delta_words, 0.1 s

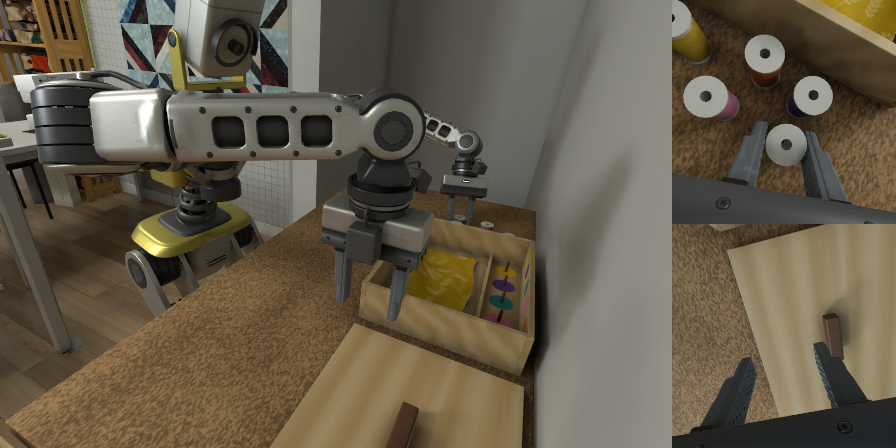R 52 274 351, 0 100 0, 89 0 -45, 55. L 342 404 851, -9 89 -45, -98 0 20, 30. Base. Camera 1241, 2 44 90, 100 -5 0

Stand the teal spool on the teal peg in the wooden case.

L up 2 tipaway 0 close 4 B500500500
